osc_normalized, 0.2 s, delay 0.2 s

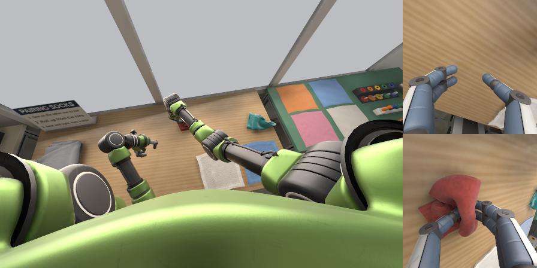R 562 54 840, 8 -52 -85, 12 -84 53, 13, tips 0 -18 146, 12 11 147, -12 12 148. L 339 266 932, 0 0 -100, 46 -89 0, 45, tips 0 32 145, 12 -31 146, -12 -31 146. Base. Head -5 66. Camera 92 -4 1653, 40 -4 -91, -9 -100 0

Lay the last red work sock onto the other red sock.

[-0.004, 0.014, 0.039, -0.096, -0.006, 0.013, 1.00, 0.000, 0.000, 0.000, 0.000, 0.000, 0.000, 0.000, 0.000, 0.000, 0.000, 0.000, 0.000, 0.000, 0.000, 0.000, 0.27, 0.000, 0.000, 0.000, 0.000, 0.000, 0.000, 0.000, 0.000, 0.000, 0.000, 0.000, 0.000, 0.000, 0.000]
